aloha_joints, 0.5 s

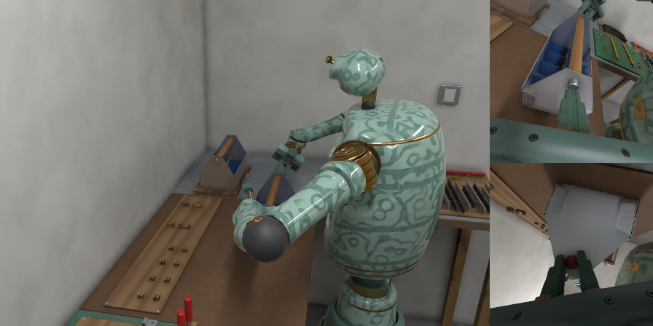R joints 37 78 -53 116 153 -53 75, 378 -214 121, 10 89 -44, -86 -15 -50, 19. L joints 73 69 -99 133 122 -22 -43, 324 91 115, 6 -89 -44, -97 -17 20, 0. Torso joints 339. Base. Camera -59 1295 786, 33 -87 -37, -93 -36 1
[1.276, 1.201, -1.730, 2.318, 2.131, -0.384, -0.746, 0.00, 0.642, 1.368, -0.926, 2.029, 2.665, -0.920, 1.301, 0.17, 0.339, 0.000, 0.000, 0.000]

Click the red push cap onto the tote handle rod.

[1.277, 1.200, -1.731, 2.317, 2.129, -0.384, -0.744, 0.00, 0.638, 1.371, -0.924, 2.020, 2.678, -0.928, 1.290, 0.00, 0.339, 0.000, 0.000, 0.000]
